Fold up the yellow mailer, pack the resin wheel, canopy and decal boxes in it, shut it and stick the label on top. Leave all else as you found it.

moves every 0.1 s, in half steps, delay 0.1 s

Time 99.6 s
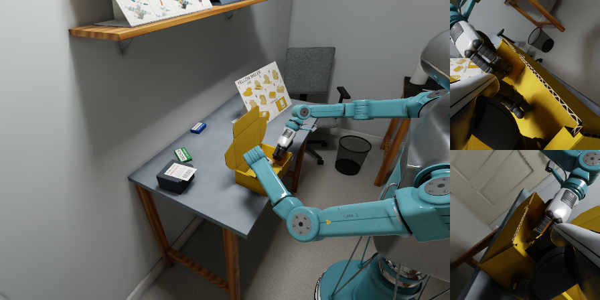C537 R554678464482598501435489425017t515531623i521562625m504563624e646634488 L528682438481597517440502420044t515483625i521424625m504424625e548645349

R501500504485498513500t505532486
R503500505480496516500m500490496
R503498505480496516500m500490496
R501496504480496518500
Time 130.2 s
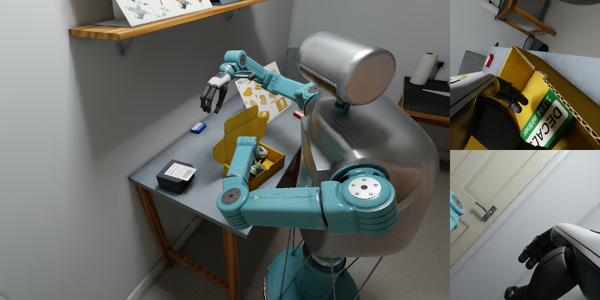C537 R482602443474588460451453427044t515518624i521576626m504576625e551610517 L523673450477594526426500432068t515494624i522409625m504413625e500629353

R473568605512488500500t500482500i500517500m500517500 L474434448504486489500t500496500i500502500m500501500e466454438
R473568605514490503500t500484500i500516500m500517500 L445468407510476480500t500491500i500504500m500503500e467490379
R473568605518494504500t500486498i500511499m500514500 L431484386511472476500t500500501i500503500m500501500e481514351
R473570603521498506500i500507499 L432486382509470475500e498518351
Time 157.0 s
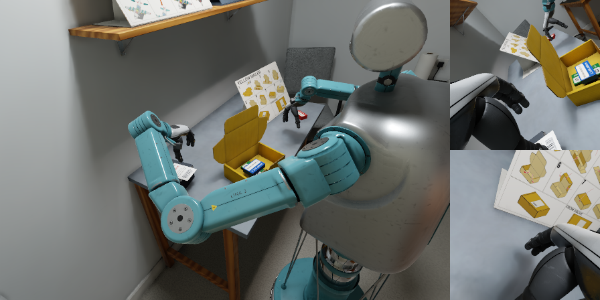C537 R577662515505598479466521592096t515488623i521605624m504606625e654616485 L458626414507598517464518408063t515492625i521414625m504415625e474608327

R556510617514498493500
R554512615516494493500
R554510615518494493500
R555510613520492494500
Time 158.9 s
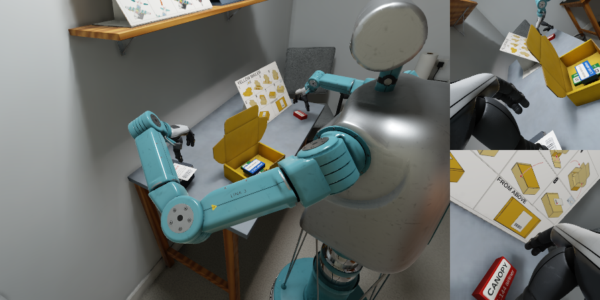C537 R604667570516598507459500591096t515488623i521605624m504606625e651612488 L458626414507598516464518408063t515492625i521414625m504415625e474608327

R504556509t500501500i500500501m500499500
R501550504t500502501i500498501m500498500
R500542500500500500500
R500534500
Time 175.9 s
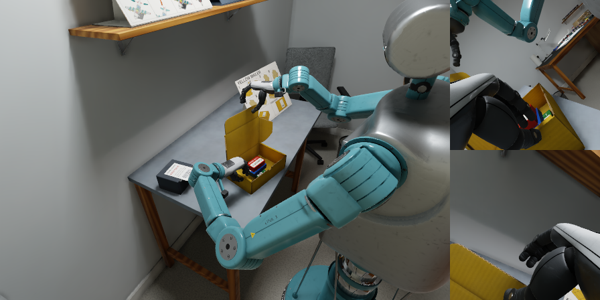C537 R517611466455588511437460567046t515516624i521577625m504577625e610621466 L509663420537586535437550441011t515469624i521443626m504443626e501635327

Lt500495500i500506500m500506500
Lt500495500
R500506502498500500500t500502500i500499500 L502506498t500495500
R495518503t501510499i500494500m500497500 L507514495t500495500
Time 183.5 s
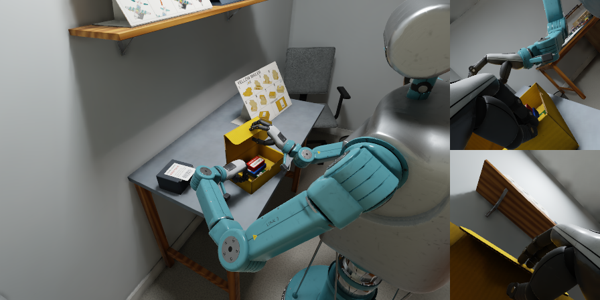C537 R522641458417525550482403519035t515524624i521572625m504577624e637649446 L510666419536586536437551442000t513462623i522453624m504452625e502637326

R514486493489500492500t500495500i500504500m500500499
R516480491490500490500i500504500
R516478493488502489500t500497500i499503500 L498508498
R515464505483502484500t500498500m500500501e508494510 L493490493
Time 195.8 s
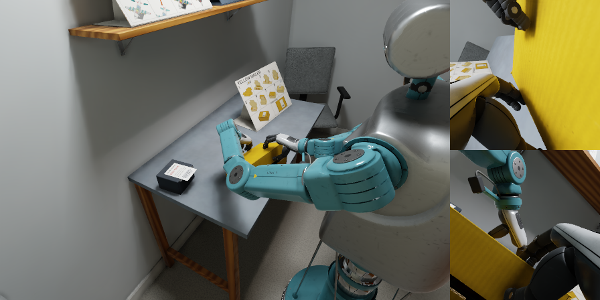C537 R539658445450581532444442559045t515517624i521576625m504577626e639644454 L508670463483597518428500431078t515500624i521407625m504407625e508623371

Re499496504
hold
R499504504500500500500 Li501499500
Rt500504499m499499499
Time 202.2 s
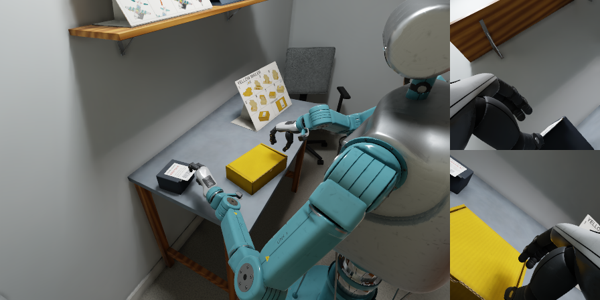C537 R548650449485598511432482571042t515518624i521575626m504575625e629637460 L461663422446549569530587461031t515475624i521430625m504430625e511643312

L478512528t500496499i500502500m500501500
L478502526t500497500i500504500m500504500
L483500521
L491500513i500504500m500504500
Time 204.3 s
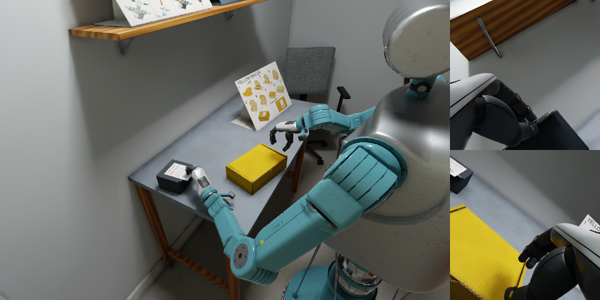C537 R548650449485598511432482571042t515518624i521575626m504575625e629637460 L456667429446545571527589465000t515460624i521447626m504446625e509643322

Lt501489496
hold
L500500498
L503494496
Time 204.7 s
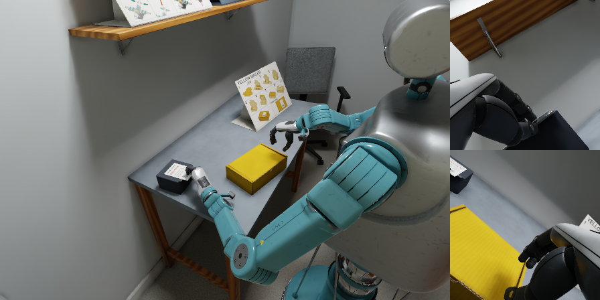C537 R548650449485598511432482571042t515518624i521575626m504575625e629637460 L456667429446545571527589465000t515460624i521447626m504446625e509643322

L507486495
L512480490
L517476485
L517472485
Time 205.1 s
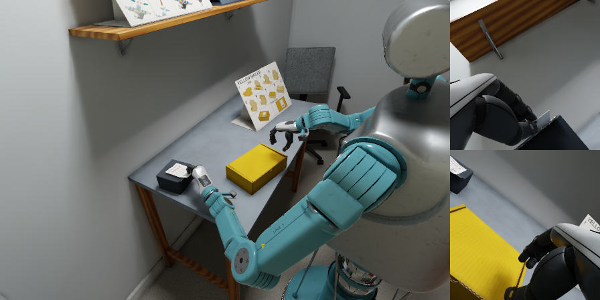C537 R548650449485598511432482571042t515518624i521575626m504575625e629637460 L458663427446545571527589464000t515458623i521448626m504446625e510643318

L520470484
L518456479
L517444477
L517434475
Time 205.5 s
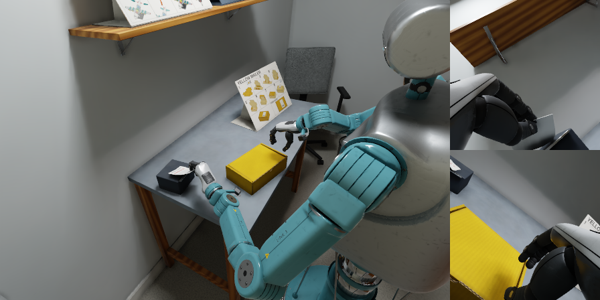C537 R548650449485598511432482571042t515518624i521575626m504575625e629637460 L461656424446545571528589464000t515458623i521448626m504446625e511643313

L517434477
L511456486
hold
hold
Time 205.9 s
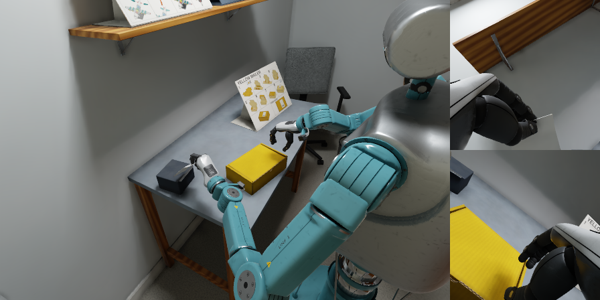C537 R548650449485598511432482571042t515518624i521575626m504575625e629637460 L464645420446545571528589464000t515458623i521448626m504446625e511640306

hold
R496502511500478498500t500503500i500496500m500498500 L545498519500508500500
R489504522501454494500t500505500i500494500m500495500 L591498537500516500500
R490506529502446492500t500505500i500494500 L610498543500518500500
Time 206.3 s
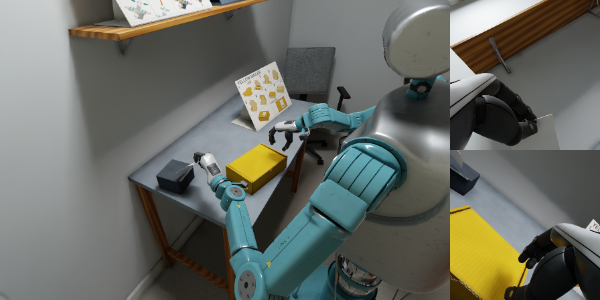C537 R547650450486599509425483564039t515520624i521573626m504574625e631636461 L471645423449545573526589463000t515458623i521448626m504446625e511641306

R488506528500444492500t500504500i500495500m500495500 L610498543500518500500e519518518
R487506526499444494500i500497499m500499500 L608496540500520500500e516516524
R487504526501444494500t501513497i500491498m500496499 L608496542500520500500e519518526
R488504528501444494500t500501500i500499500m500499500 L608498542500520500500e522520531
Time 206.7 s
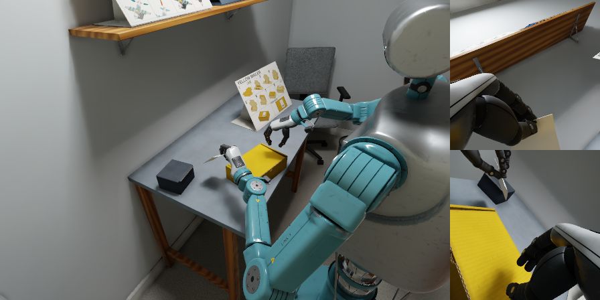C537 R544652456489599505405488528028t515525624i521567625m504569625e638629469 L495644432459545579521589460000t515458623i521448626m504446625e516645310

R488504528499446494500t500509498i500495499m500496499 L608496542500520500500e522520535
R488506528499446494500t499496501i500504501m500500501 L608498542500520500500e523520539
R487506526501446494500 L606496542500518500500i499510496m501504498e525518540
R487504526501446494500 L589496534500516500500e523514537
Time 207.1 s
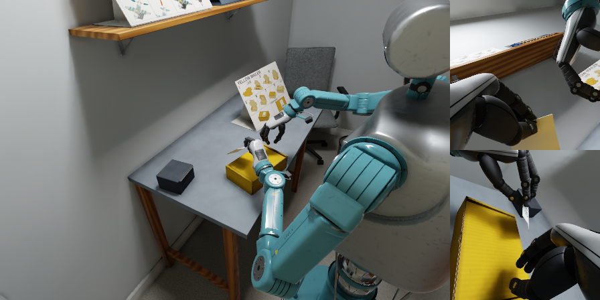C537 R541653462493600501402494483023t515529624i521566625m504567625e638619475 L521643442471545585514589457000t515458623i521448626m504446625e522651320

R487504526501446494500 L568498526500512500500e517510528
R487506526501444494500 L538500514500508500500
R487506524501446494500
R488504520501454494500
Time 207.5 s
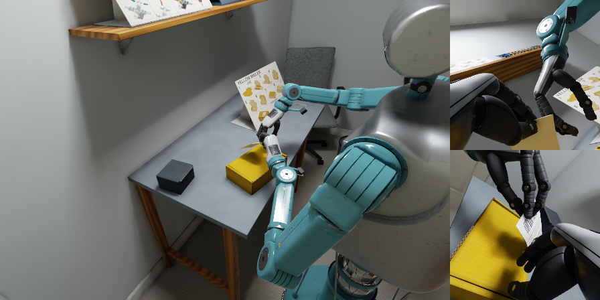C537 R539654468498600500416498445026t515527624i521567626m504568626e628615476 L531643446476545586511589456000t515458623i521449626m505447625e525652324

R491502514501464494500
R496500507501480496500 L500500500
hold
hold
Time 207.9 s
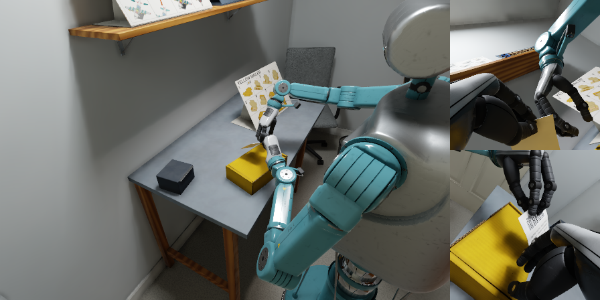C537 R538654470500600500427500432026t515527624i521567626m504568626e622613475 L531643446477545586511589456000t515458623i521449626m505447625e525652324

hold
L500518500
L500534498
L502538492
R496502497 L503536486
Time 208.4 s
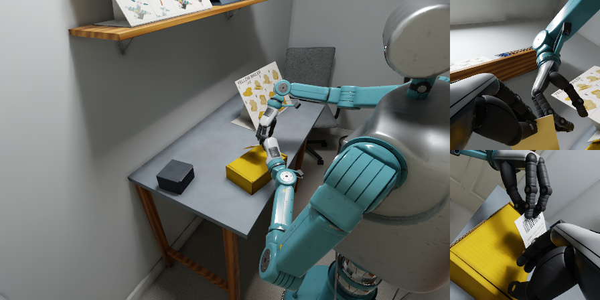C537 R538654470500600500427500432026t515527624i521567626m504568626e622613475 L531647446477545586511589456000t515458623i521449626m505447625e527653323

R480504488 L506534483t502491497
R462504474 L506534479
R453504468 L506534481
R451506468 L506536483
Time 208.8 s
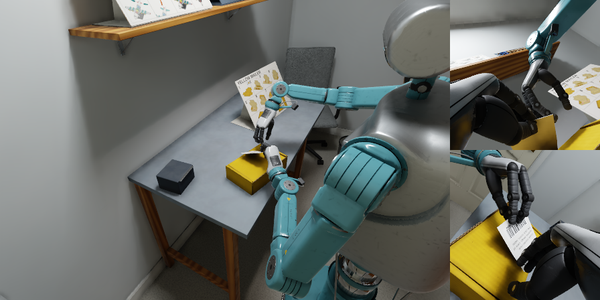C537 R534655467500600500427500432026t515527624i521567626m504568626e618613474 L532654442477545586511589456000t515459623i521449625m505447625e530654319

R456512467 L505538487
R458516465 L504536491
R460518463 L503522495
R464518466
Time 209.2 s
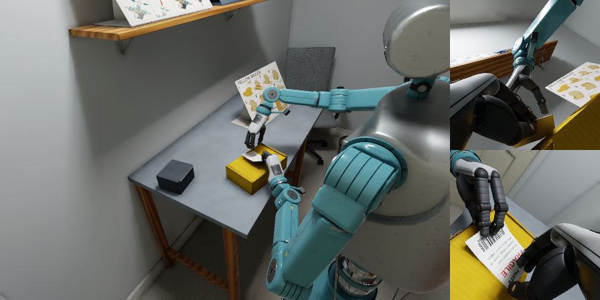C537 R524657460501600500427500432026t515527624i521567626m504568626e609614469 L533662439477545586511589456000t515459624i521449625m505447625e529653317

R478512477
hold
hold
hold
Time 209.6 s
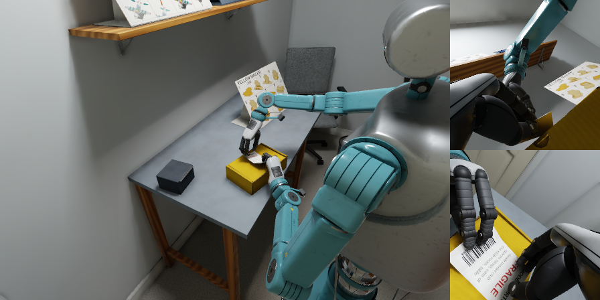C537 R519660455501600500427500432026t515527624i521567626m504568626e604615466 L533663439477545586511589456000t515459624i521449625m505447625e529653317

R500518500
R500534500
R500538500
R500530502
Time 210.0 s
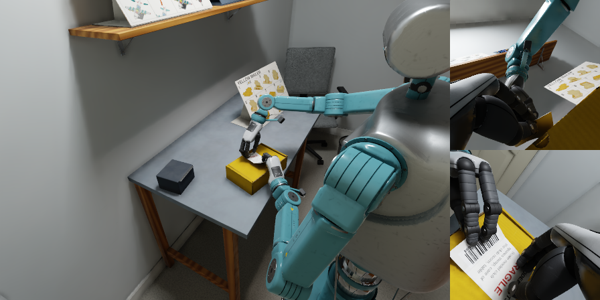C537 R519663455500600500427500432026t515527624i521567626m504568626e604616465 L534663439477545586511589456000t515459624i521449625m505447625e529653317

R502522502 Lt503490497m499501500
Lt502491497i499507497
Ri500502500 L500498502t501497499i500502499m500499500
L500496500t499500500i501500500m501500500
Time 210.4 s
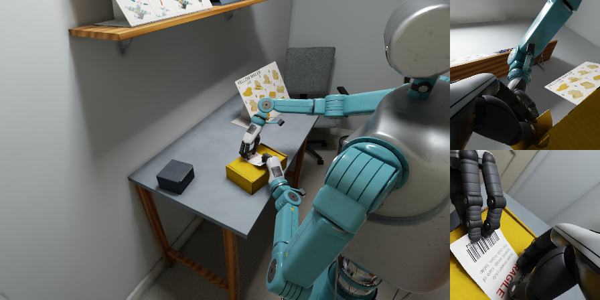C537 R519665455500600500427500432025t515527624i521566625m504566625e604617464 L533663439477545586511589456000t516460624i521448626m504448624e529653317

L504496491t500501500i500499500m501499500
Rt500499501i500502501m499502501 L508498479i500501500
L512496472i500499500
L514494470t502500499i500498500m500498500
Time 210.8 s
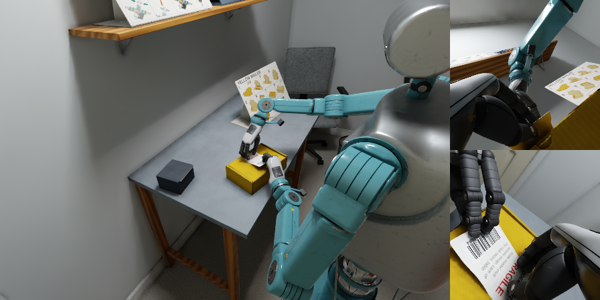C537 R519665455500600500427500432025t517527624i521567625m504566625e604617464 L534662437476545586511589456001t513463625i521447626m505448624e529653316

Rm500502501 L514494470t503504499i500491500m500494500
R503518505502500500500t496497500 L514496472t504504499i500492500m499493501
Rt495496500 L510496480t504504499i500495500
Rt494496501
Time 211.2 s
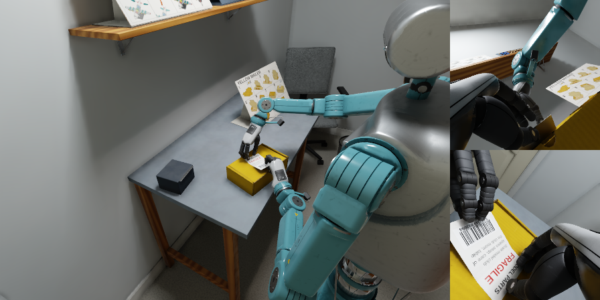C537 R519665454499600500427499432025t518528624i522567626m504568625e604617464 L536662432476545586511589456014t513469624i521440626m505441625e530652310

Rt494496501i499501500 Lm500499500
Lt502498500
Lt499497501
Rt495495500m501500500
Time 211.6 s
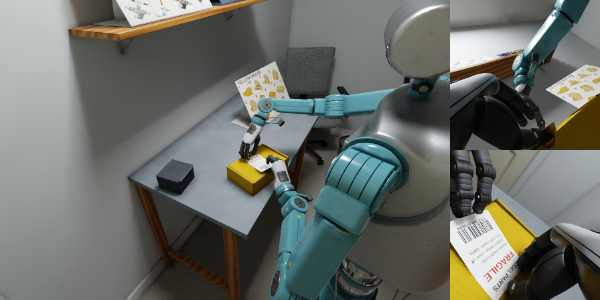C537 R519665454499600500427500432025t516528624i521568626m504568626e604617464 L537661430477545586511589456015t517470624i521440626m504440625e530652309

Rt494495500 L497502504
Rt494494501 L495502505
Rt497496500 L495502505
hold
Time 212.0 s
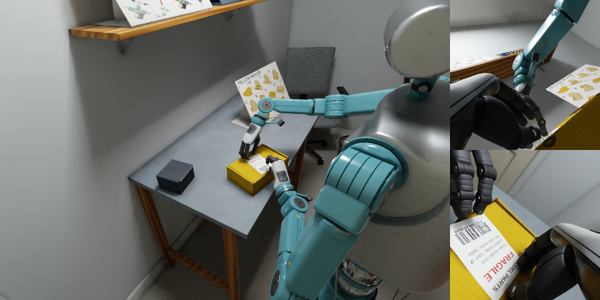C537 R518665454499600500427499432027t514526624i521568625m505568625e604617464 L537661431477545586511589456012t516467625i521440626m504440625e530652310

Ri500501500m499500500
Rt498496501
Rt501503500i500498500m500499500 L502500500t500502500i500498500m500497500
Rt502508499i500495499m500497499 L511500498500496498500
R505518503t502512497i500492498m500496499 L519502498500492498500t500503500i500497500m500497500
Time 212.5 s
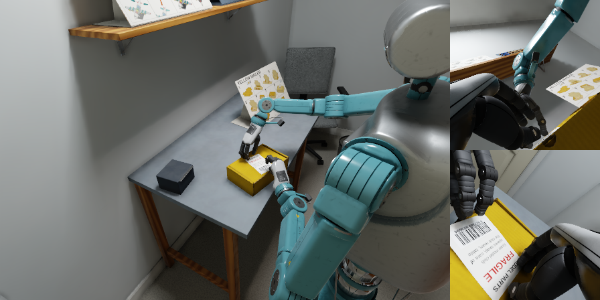C537 R518665454499600500427499432027t514526624i521568625m504567625e604617464 L537661431477545586511589456013t516467625i521439626m504439625e530652310

Rt501500500i500499500m500501500 L521506498500490500500t500503500i500497500m500497500
R502516498i500503501 L516510501500488500500t500503500i500497500
R501514496t501495502i500506502m500503501 L507514506m500498500
Ri500507502m500503501 L500514510500496500500
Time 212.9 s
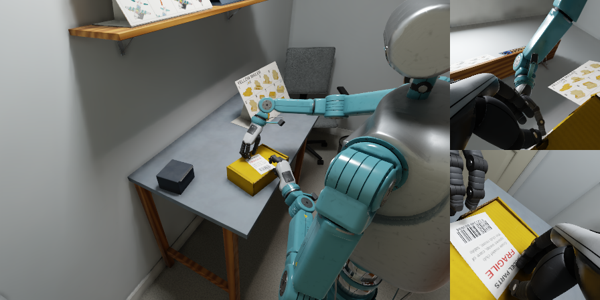C537 R519665455499600501427500432020t514529623i521563624m504566624e605617464 L540662430471545584515589458021t515471625i521436626m504435625e536654310

Rm500502501
R504516501t502496501i500507501
hold
Rt502495501
Ri501506502
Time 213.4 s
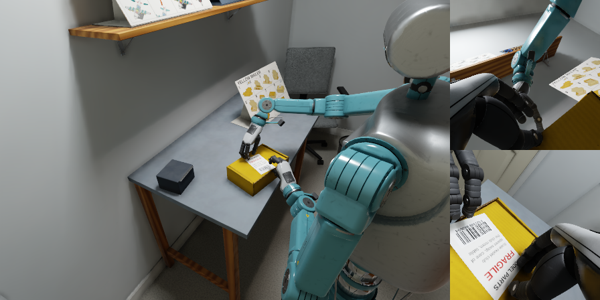C537 R519665454499600501427500432025t514528624i521567625m504568625e605617464 L540664431469545584516589458022t515472625i521435626m504434625e537655312

Rt503495501
L500502498
Rt502495501
Ri500506501m500499500 L500500500
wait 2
L495498503
